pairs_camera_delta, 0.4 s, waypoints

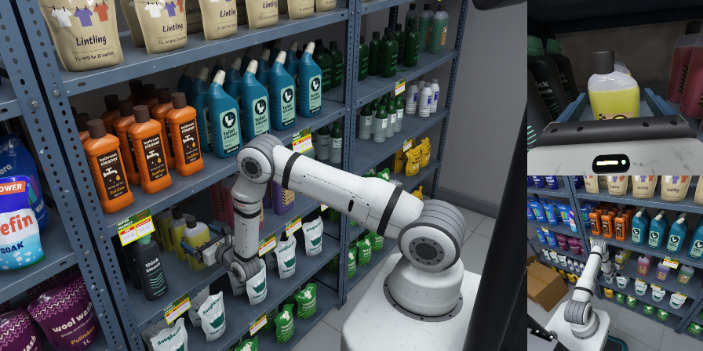R -211 196 1319, -72 -29 63, 69 -39 61, 104. Base. Camera 921, -6 -87 -49

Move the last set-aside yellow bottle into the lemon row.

position x=+53 y=+22 z=-48 rotation rx=+0.1 ry=+0.0 rz=+0.0 grip=+4 | base forward=+0 left=+0 turn_left=+0.0
